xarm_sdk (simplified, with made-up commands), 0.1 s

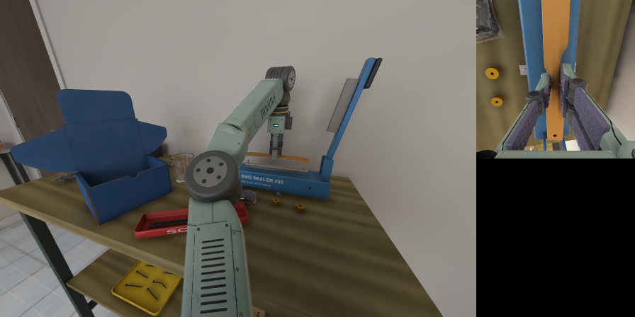R 814 -32 1201, 14 -3 -99, 97 -17 14, 11. Base. Camera 248 15 1386, 93 15 -35, 16 -99 0
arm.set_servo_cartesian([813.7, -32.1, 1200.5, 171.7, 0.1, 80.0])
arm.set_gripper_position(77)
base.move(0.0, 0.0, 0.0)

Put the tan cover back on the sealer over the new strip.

arm.set_servo_cartesian([814.8, -32.9, 1188.5, 173.7, 0.3, 80.0])
arm.set_gripper_position(57)
base.move(0.0, 0.2, 0.0)
